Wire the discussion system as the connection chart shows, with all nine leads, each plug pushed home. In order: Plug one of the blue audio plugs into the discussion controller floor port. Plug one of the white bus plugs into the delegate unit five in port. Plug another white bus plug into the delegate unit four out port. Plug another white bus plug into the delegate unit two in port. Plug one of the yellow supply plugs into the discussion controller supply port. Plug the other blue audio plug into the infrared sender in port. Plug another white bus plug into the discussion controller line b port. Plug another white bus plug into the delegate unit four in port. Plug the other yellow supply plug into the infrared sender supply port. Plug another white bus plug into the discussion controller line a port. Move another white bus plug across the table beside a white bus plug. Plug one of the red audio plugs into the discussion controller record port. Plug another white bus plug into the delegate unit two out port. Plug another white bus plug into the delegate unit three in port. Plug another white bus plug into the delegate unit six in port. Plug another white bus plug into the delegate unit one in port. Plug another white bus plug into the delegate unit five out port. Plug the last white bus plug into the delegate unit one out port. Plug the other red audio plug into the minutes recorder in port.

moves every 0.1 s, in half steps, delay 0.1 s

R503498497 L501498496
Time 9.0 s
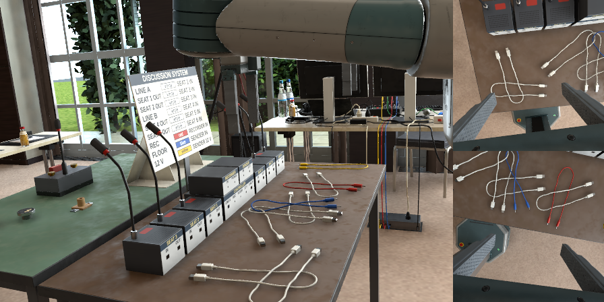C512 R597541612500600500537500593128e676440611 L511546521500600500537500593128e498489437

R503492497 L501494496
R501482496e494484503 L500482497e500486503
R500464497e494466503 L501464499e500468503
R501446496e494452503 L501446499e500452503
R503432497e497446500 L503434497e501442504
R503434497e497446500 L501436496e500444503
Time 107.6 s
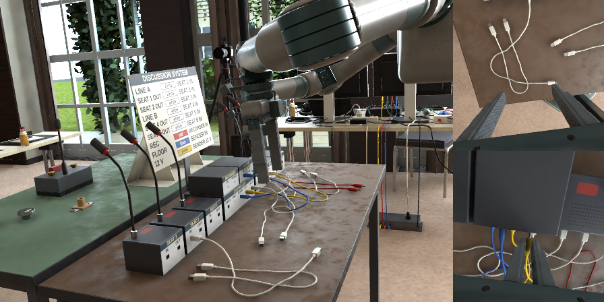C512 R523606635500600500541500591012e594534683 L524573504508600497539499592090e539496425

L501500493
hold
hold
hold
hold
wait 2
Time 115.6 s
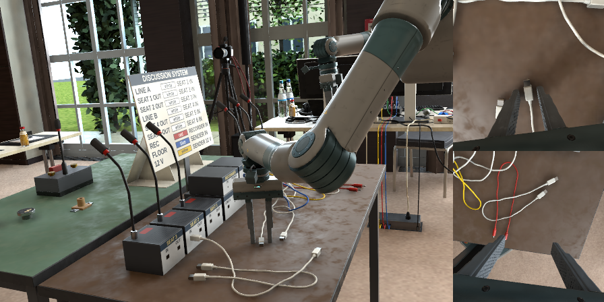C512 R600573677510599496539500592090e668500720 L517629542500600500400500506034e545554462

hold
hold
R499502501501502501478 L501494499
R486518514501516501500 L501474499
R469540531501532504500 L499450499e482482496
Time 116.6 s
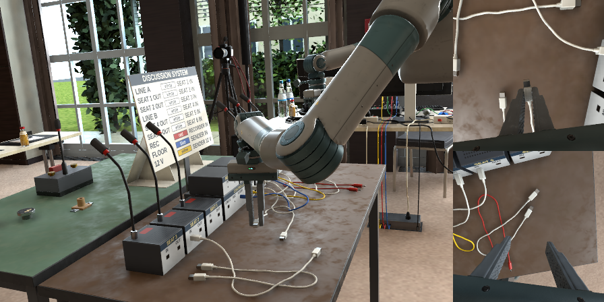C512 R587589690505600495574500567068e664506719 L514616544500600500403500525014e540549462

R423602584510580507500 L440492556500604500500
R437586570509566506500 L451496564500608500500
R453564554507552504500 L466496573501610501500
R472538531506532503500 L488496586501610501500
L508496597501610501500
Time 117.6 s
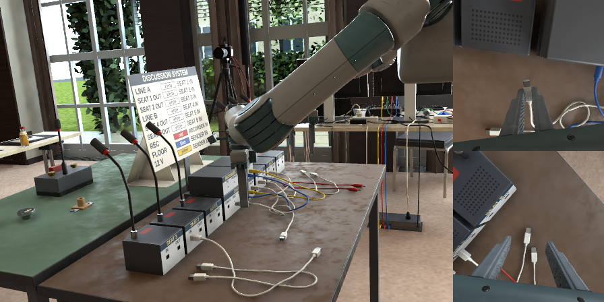C512 R572610706500600500598500519068e654518715 L509615581500600499521501598014e521541495

L484534551503534500500
L471534530
L468524519
L477512509
hold
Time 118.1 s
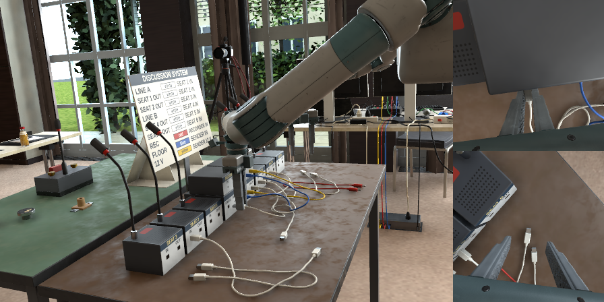C512 R572610706500600500598500519068e654518715 L505621590501600500541500591014e520541507

hold
hold
L501498499
hold
hold
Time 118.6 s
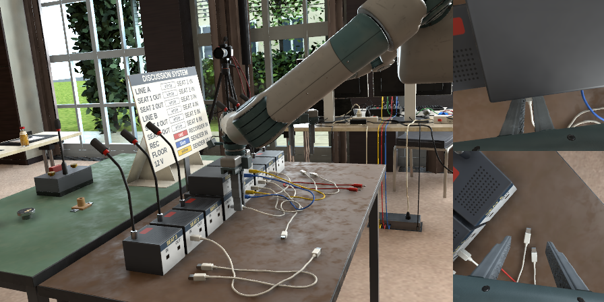C512 R572610706500600500598500519068e654518715 L504622591500600500540500591014e520541508

hold
R500496497
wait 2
L499498499
R500498497 L494498500
L490498502
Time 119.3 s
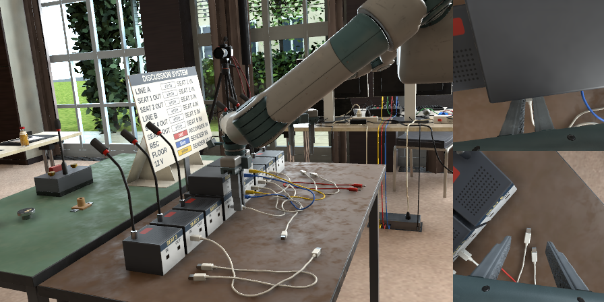C512 R572609706500600500598500519068e654518715 L504622591500600500540500591014e520541508

L487498502
L487498502
L487498504
L487498504
L484498504
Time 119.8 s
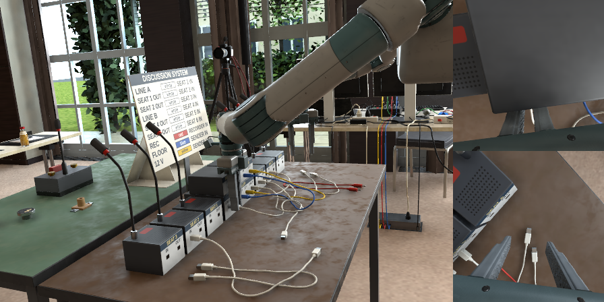C512 R572609706500600500598500519068e653518715 L502622592501600500540500591014e520540510

L483498506
L483498506
L480498506500500503500
L479498507
L479498507
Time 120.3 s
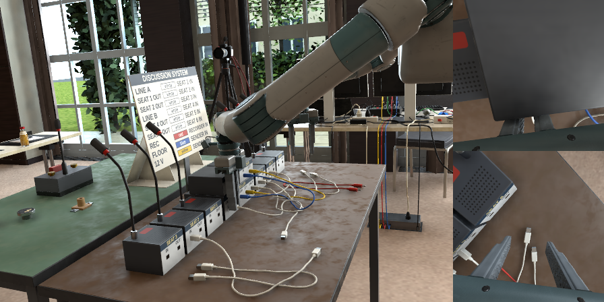C512 R572609706500600500598500519068e653518715 L500622593501600499540500591014e520540512

hold
hold
hold
R498518490500500500466
R500538483
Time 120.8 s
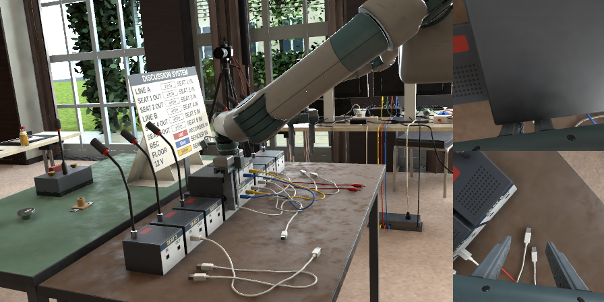C512 R572609706500600500598500519068e653518715 L500622593502600499541500591014e520539513

R501564479
R501578482
R501578487
R499566493
R500548497
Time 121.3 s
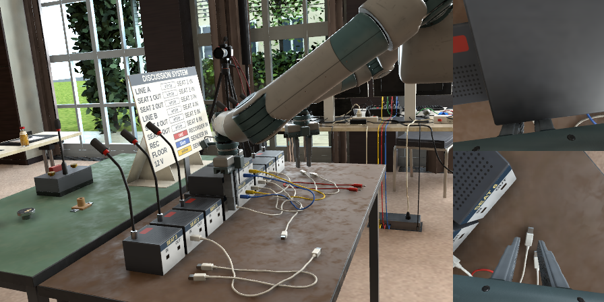C512 R572623703500600500598500519034e651525712 L500622593502600499541500591014e520539513

R500534497
L493498501
R500508500500500500466 L499498499504500504512
R500502500 L501498499
hold
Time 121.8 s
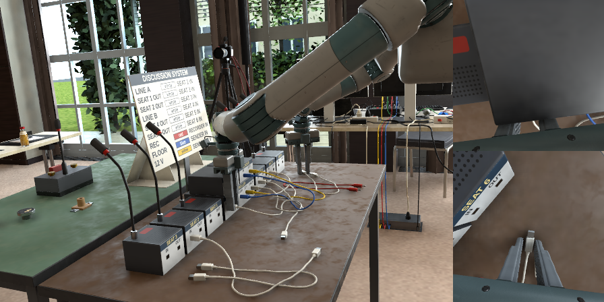C512 R572629703500600500598500519014e650528710 L499622593501600500540500591026e520539512

hold
R503494497501500501500 L504492496
R501472496501498501500e499484507 L507470493
R500444492501494501500 L507446484500500500508
R497418475500482500500 L499438449500498500500
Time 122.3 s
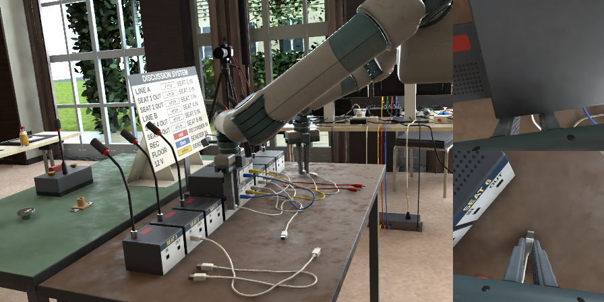C512 R572627703500600500598500520014e650528711 L500619593500600500540500591030e520539511

R495404451500466500500 L488448410500496500500e483472417
R492396422499444499500 L476468373499494499500e490474387
R489394400499428499500 L467482353499494499500e497472374
R486400383500416497500 L464492345499492499500
R483406377501412499500 L461494342500492500500
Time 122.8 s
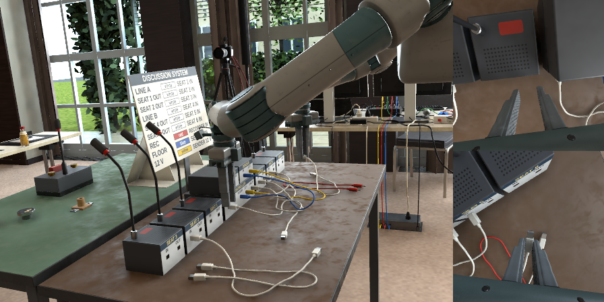C512 R570607690499600500586501551014e650520714 L496611571500600500538500593034e517534492

R481416370500408500500 L463496341500492500500
R481426364499404499500 L463496341500492500500
R480438357499402499500e402504480 L464494342500492500500
R478448353499402499500 L461494342499492499534
R478458350500402500500 L461496345499494499500e531454399
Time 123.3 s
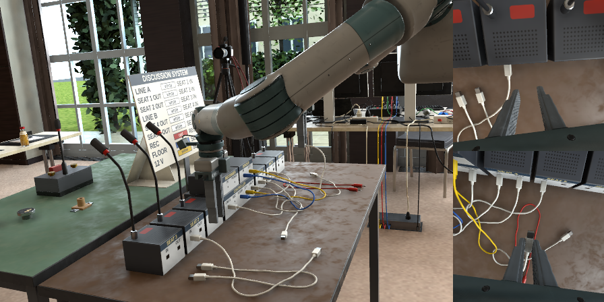C512 R566592662500600500534500594014e637519713 L488610539500600500532500595037e522528465

R480468349500402500500 L463496352500494500500
R484480347500404500500 L472494374500494500500
R490494347500408500500 L479494404
R497512349500414500500 L489496442
R502528351499418499500
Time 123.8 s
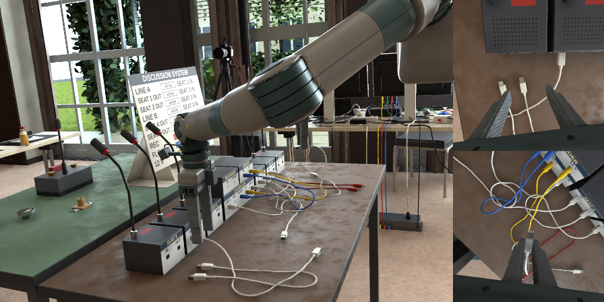C512 R562587630500600500466500594014e612523702 L481610512500600501528499596068e528520446

R510542353499424499500
R514554357499430499500e411542399
R518560358499434501500e421542395
R518564361499436501500
R517566368499440501500
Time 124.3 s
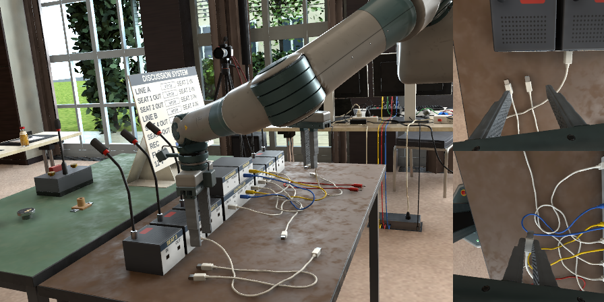C512 R563597600501600500422501563014e591532682 L480610510500600500528500596068e529519444

R516570378499448501500
R514574394499458501500
R513578407499466501500
R510580418499474501500
R509582428499478501500
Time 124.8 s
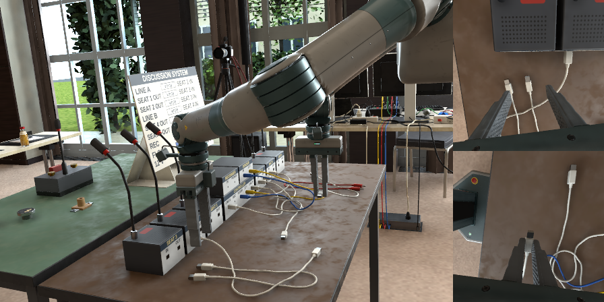C512 R565613576501600500406501534014e581541661 L480610510500600500528500596068e529519444

R508572443499484501500
R507560459499488501500
R504546476
R503536489
R503522497
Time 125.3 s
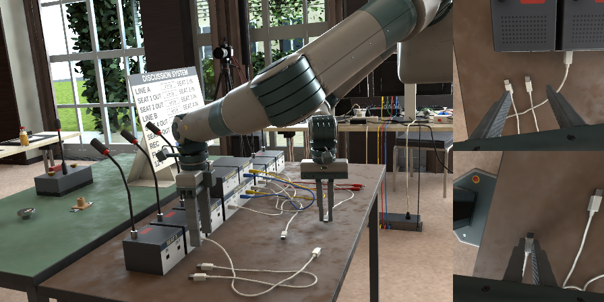C512 R566627566501600500403501524014e581548649 L480610510500600500528500596068e529519444

R503510500
hold
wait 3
R503498503 L503496503
R504498504
hold
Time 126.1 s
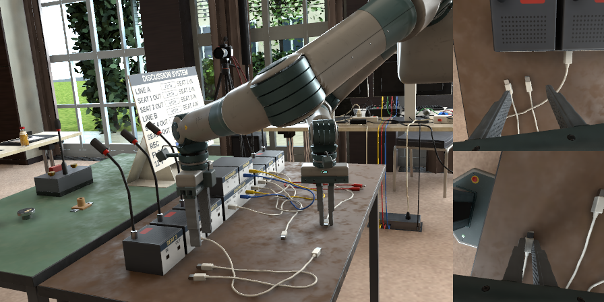C512 R566629566500600500403500524014e582549648 L480610510500600500528500596068e529519444

hold
hold
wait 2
R503500500500500500512
hold
hold
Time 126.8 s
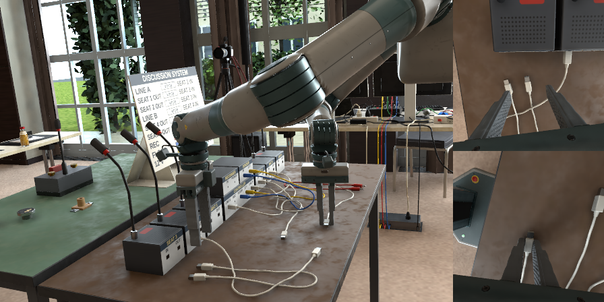C512 R567629566500600500403500524026e582549648 L480610510500600500528500596068e529519445

R501498501
R501494501
R503470508
R510446518500496500508
R525436546500480500500e488456552
R545442577500460500500e495444579
